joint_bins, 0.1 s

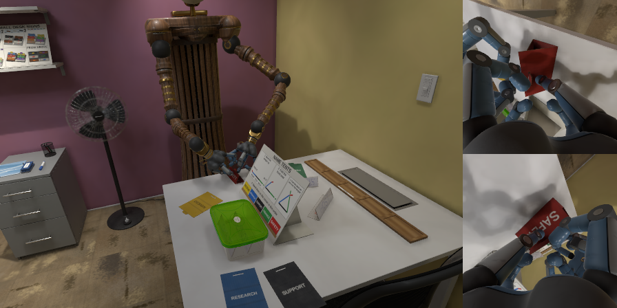R joints 5 19 -17 71 46 -81 -86, 682 10 45, 2 65 -76, -6 76 65, 14, tips 0 1 179, 34 0 132, 0 34 132, -34 0 132. L joints 46 62 -120 87 72 -26 13, 674 60 47, 24 -55 -80, -77 39 -51, 14, tips 0 0 178, 35 0 132, 0 -34 132, -34 0 132. Torso joints 449. Base. Camera 2021 -381 814, -87 26 -42, 31 95 -5

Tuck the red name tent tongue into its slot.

130 128 128 130 128 126 127 20 128 128 128 128 128 128 128 128 128 128 128 128 131 129 127 130 129 128 126 19 128 128 128 128 128 128 128 128 128 128 128 128 128 128 128 128
